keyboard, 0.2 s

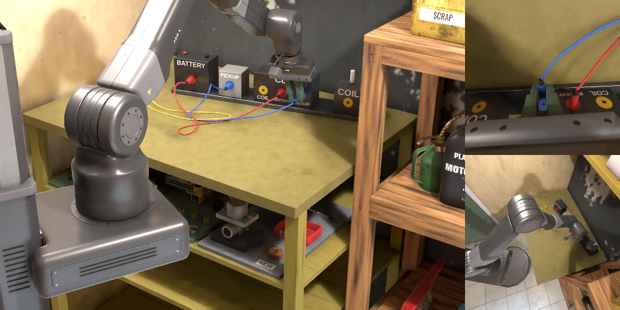R 163 753 1906, 16 95 26, -92 5 40, 12. Base. Camera 811, 0 43 90, 100 1 0

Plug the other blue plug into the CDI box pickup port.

> d4 f1 w11 x12
